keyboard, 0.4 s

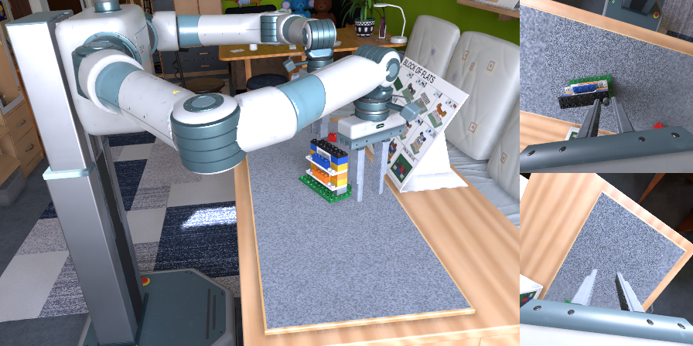R 193 467 783, 0 100 0, -88 0 -47, 43. L 135 471 1125, 0 100 0, -47 0 88, 27. Base. Camera 630, -3 47 88, 100 6 0

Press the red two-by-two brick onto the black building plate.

L> d22 r7 w72 q9
